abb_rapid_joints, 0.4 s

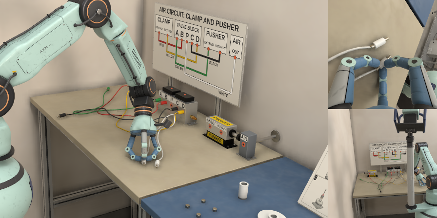R joints -6 43 98 144 -58 31, 429 -77 7, -27 -51 -82, -96 5 28, 12, tips 0 -15 132, 11 6 130, -11 8 132. Torso joints 278. Base. Camera -275 -1205 671, 53 78 -34, 83 -55 4
MoveAbsJ [-5.6,43.3,98.4,144.2,-57.5,31.0], vmax, fine, tool0;
g_MoveTo 11.8;
Set_thumb [0.0,-14.9,131.6];
Set_index [11.1,6.1,130.3];
Set_middle [-11.4,8.4,132.1];
Set_torso [278.0];
Set_base [0.0,0.0,0.0];

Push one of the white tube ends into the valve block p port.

MoveAbsJ [-5.7,41.4,99.0,144.6,-58.9,30.0], vmax, fine, tool0;
g_MoveTo 0.0;
Set_thumb [0.0,-11.1,129.9];
Set_index [8.1,4.6,130.4];
Set_middle [-6.6,2.1,128.3];
